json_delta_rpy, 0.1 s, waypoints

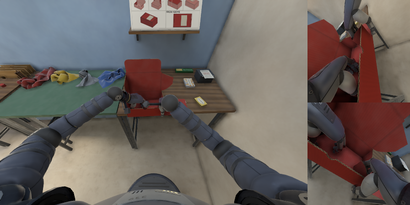R 514 -46 906, 1 -1 -100, 100 3 1, 46, tips 15 18 124, 21 81 125, 4 76 126, -12 76 122, -27 78 109. L 549 107 888, 14 7 -99, -51 86 -1, 45, tips 15 -17 125, 21 -78 125, 4 -76 125, -13 -77 121, -28 -79 109. Base. Head 1 49. Camera 124 1 1425, 66 1 -75, 1 -100 0

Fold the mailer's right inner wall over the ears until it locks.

{"right": {"position": {"x": -0.7, "y": -45.1, "z": 3.3}, "rotation": {"roll": 0.1, "pitch": -6.4, "yaw": 0.0}, "grip": 0.46, "thumb": {"thumb_x": 0.0, "thumb_y": -0.4, "thumb_z": 0.0}, "index": {"index_x": 0.0, "index_y": -5.2, "index_z": 0.3}, "middle": {"middle_x": -0.7, "middle_y": 0.2, "middle_z": -0.1}, "ring": {"ring_x": 0.0, "ring_y": 0.3, "ring_z": 0.0}, "little": {"little_x": -0.1, "little_y": 0.2, "little_z": 0.0}}, "left": {"position": {"x": -0.5, "y": 0.9, "z": -16.3}, "rotation": {"roll": -0.6, "pitch": 0.7, "yaw": 0.5}, "grip": 0.32, "thumb": {"thumb_x": 3.2, "thumb_y": -7.8, "thumb_z": -0.6}, "index": {"index_x": -0.2, "index_y": 2.6, "index_z": 0.4}, "middle": {"middle_x": 0.0, "middle_y": 0.2, "middle_z": -0.1}, "ring": {"ring_x": 0.0, "ring_y": -0.1, "ring_z": 0.0}, "little": {"little_x": 0.1, "little_y": -0.2, "little_z": 0.0}}, "base": {"forward": -0.2, "left": 0.0, "turn_left": 0.0}, "head": {"pan": -0.2, "tilt": 0.0}}
